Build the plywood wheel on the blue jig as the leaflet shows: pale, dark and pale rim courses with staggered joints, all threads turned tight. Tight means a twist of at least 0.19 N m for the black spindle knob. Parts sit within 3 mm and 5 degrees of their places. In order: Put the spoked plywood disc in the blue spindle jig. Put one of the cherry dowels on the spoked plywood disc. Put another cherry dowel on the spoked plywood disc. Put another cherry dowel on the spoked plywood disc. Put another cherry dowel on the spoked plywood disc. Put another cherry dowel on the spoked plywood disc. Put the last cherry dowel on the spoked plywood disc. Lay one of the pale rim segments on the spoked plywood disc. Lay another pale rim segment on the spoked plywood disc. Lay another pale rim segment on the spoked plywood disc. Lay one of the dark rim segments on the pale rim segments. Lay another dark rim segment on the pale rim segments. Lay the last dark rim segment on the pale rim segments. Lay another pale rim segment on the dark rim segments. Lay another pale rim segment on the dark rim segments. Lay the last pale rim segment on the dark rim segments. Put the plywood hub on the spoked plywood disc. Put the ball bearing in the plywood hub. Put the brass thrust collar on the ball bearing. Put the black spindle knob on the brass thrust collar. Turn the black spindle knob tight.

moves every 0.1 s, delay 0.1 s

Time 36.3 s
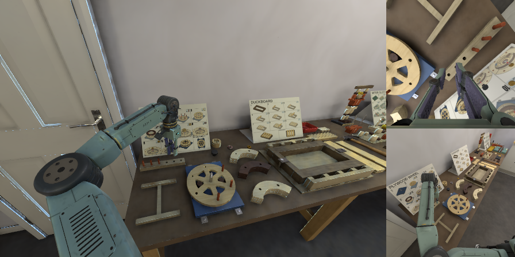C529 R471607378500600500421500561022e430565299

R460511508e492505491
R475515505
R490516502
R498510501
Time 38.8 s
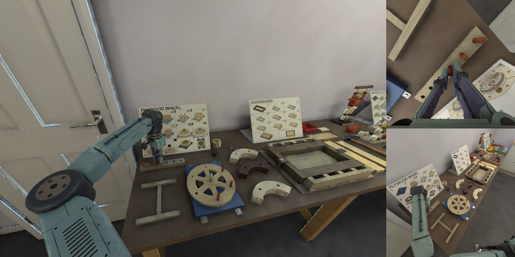C529 R456623380500600500421500561009e425574296

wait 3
R500488500e501491499
R501474499e502485498
R504461496e504480499
R509457491e504478498
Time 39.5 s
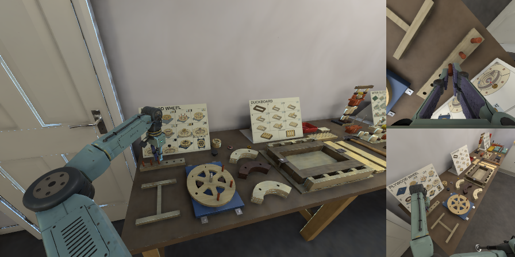C529 R457615380500600500421500561009e426569296

R520461482e501480494
R530471473e498485491
R536485468e496490489
R539494465e496494491
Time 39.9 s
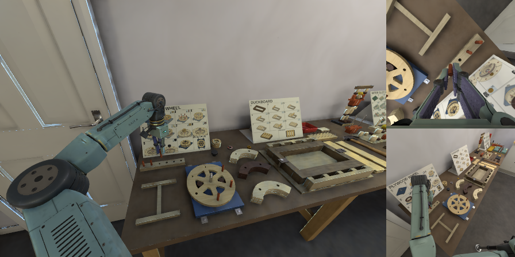C529 R464601373499600500421499561009e426563294

R540499463e496496492
R542500462e498496495
R541501463e500495497
R541501463e502493499
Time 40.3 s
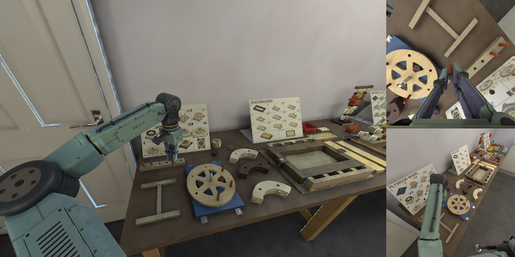C529 R482599357499600501421499561009e425560290

R540503464e503495502
R539507465e504497505
R533520470e503502506
R525530478e502508507
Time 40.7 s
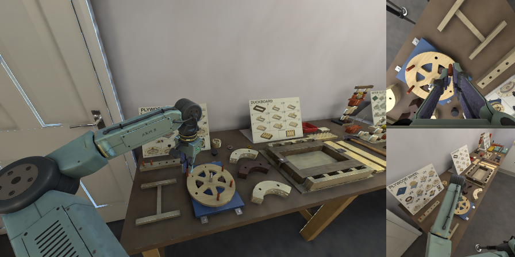C529 R499601341499600501421499561009e426557291

R515530487e500511506
R506523495e498510503
R501513499
hold
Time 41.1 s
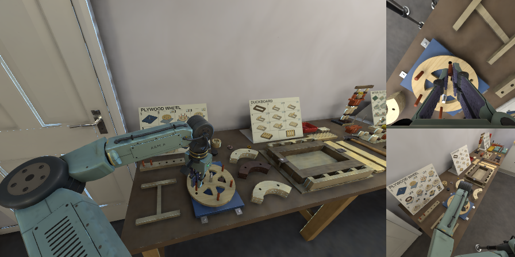C529 R506613335499600500421499561009e427560293

hold
R500500500
R500501500
R500504500
R500507499
